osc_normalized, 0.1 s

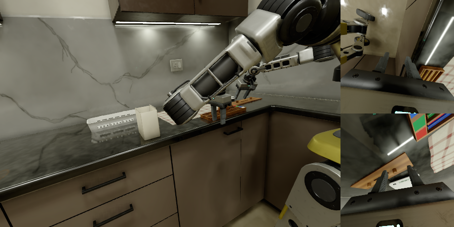R 658 -116 907, 51 7 -86, 8 99 13, 53. L 359 209 895, 7 -5 -100, 98 21 6, 44. Camera -257 542 1139, 95 -18 -27, -21 -97 -11

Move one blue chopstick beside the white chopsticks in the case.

[-0.047, 0.039, -0.002, 0.049, 0.082, -0.136, -0.15, 0.172, -0.022, 0.047, -0.020, -0.031, -0.007, 0.43]
